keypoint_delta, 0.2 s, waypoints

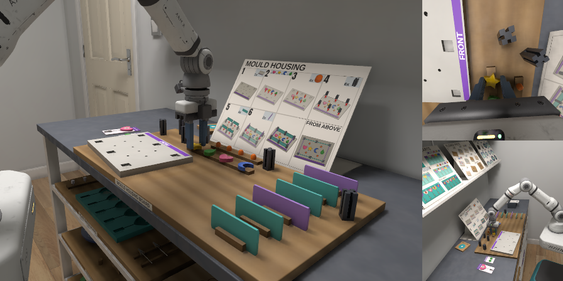R -36 262 848, 0 100 0, 75 0 67, 34. Camera 305, 1 29 96, 100 -2 0

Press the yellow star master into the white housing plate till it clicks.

R497480498526500521472500480
